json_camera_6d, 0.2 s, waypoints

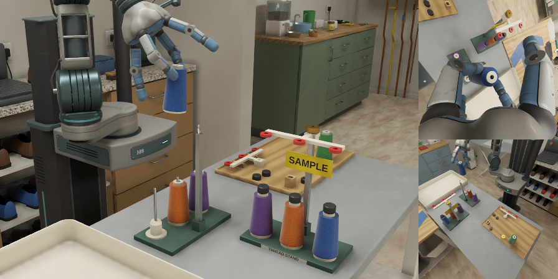R -72 -146 1064, 55 84 7, -26 25 -93, 35, tips 0 -27 156, 98 0 156, 0 27 157, -97 0 156. Base. Camera 1398, 1 -94 -33
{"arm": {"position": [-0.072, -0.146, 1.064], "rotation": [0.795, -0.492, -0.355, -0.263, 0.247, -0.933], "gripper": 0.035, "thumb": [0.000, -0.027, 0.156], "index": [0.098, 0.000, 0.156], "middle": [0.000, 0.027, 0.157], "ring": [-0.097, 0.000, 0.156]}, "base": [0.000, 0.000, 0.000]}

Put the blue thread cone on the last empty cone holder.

{"arm": {"position": [-0.104, -0.112, 1.039], "rotation": [0.752, -0.507, -0.421, -0.317, 0.283, -0.905], "gripper": 0.020, "thumb": [0.000, -0.014, 0.150], "index": [0.098, 0.000, 0.156], "middle": [0.000, 0.004, 0.146], "ring": [-0.097, 0.000, 0.156]}, "base": [0.000, 0.000, 0.000]}
